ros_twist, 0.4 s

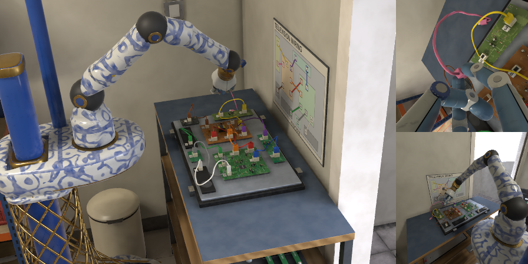R 548 157 170, 2 70 -72, -2 -72 -70, 17, tips 0 28 102, 11 1 149, -9 -1 147. Base. Camera 104 -1693 1053, 16 86 -49, 97 -22 -6

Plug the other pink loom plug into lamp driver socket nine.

twist: {linear: {x: -0.004, y: -0.084, z: -0.136}, angular: {x: 0.15, y: 0.00, z: 0.00}}
gripper: {position: 0.002}
thumb: {thumb_x: 0.000, thumb_y: 0.000, thumb_z: 0.000}
index: {index_x: 0.000, index_y: 0.000, index_z: 0.000}
middle: {middle_x: 0.000, middle_y: 0.000, middle_z: 0.000}
cmd_vel: {linear: {x: 0.000, y: 0.000}, angular: {z: 0.000}}
